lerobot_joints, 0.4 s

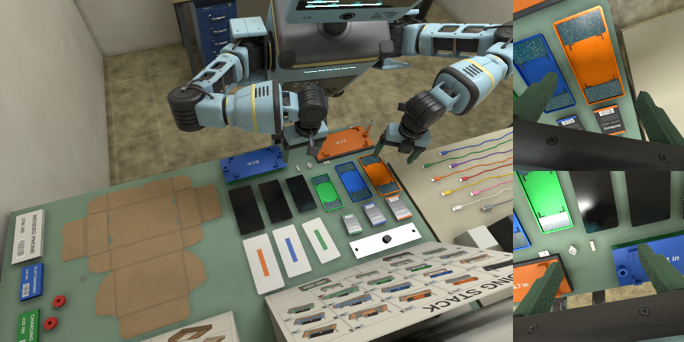R joints 132 38 -85 119 -76 96 -107, 417 -138 137, 0 0 -100, 15 -99 0, 88. L joints 152 36 -115 115 -69 75 49, 447 153 108, 1 0 -100, 37 93 1, 92. Torso joints 364. Base. Camera 901 -342 867, -52 7 -85, 14 99 0
{"right_j1.pos": 132.1, "right_j2.pos": 38.4, "right_j3.pos": -85.2, "right_j4.pos": 119.0, "right_j5.pos": -75.9, "right_j6.pos": 96.0, "right_j7.pos": -107.0, "right_grip.pos": 80, "left_j1.pos": 151.9, "left_j2.pos": 36.0, "left_j3.pos": -115.3, "left_j4.pos": 115.2, "left_j5.pos": -69.1, "left_j6.pos": 75.3, "left_j7.pos": 48.8, "left_grip.pos": 84, "t1.pos": 364.4, "forward.pos": 0.0, "left.pos": 0.0, "turn_left.pos": 0.0}

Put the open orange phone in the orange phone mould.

{"right_j1.pos": 132.1, "right_j2.pos": 38.4, "right_j3.pos": -85.2, "right_j4.pos": 119.1, "right_j5.pos": -75.9, "right_j6.pos": 96.0, "right_j7.pos": -106.9, "right_grip.pos": 80, "left_j1.pos": 147.7, "left_j2.pos": 34.0, "left_j3.pos": -118.0, "left_j4.pos": 115.5, "left_j5.pos": -74.0, "left_j6.pos": 70.9, "left_j7.pos": 79.1, "left_grip.pos": 79, "t1.pos": 364.7, "forward.pos": -0.2, "left.pos": -0.2, "turn_left.pos": 0.0}
